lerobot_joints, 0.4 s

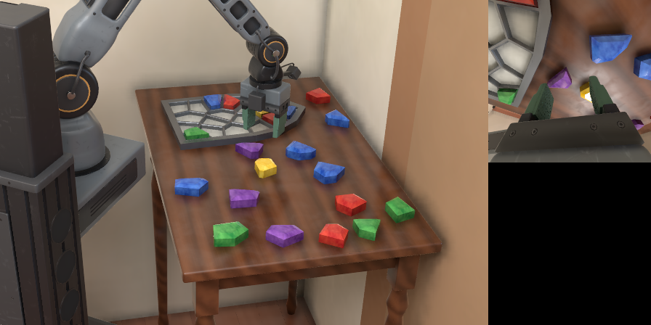R joints 45 29 112 0 38 -38, 364 -299 853, 1 0 -100, -12 -99 0, 62. Torso joints 460. Base. Camera -1126 -833 1680, 81 31 -50, 38 -93 3
{"j1.pos": 44.7, "j2.pos": 29.3, "j3.pos": 111.7, "j4.pos": 0.4, "j5.pos": 38.5, "j6.pos": -38.0, "grip.pos": 66, "t1.pos": 460.1, "forward.pos": 0.0, "left.pos": 0.0, "turn_left.pos": 0.0}

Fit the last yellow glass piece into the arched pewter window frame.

{"j1.pos": 53.9, "j2.pos": 29.4, "j3.pos": 116.8, "j4.pos": -0.2, "j5.pos": 33.3, "j6.pos": -22.8, "grip.pos": 66, "t1.pos": 460.1, "forward.pos": 0.1, "left.pos": 0.0, "turn_left.pos": 0.0}
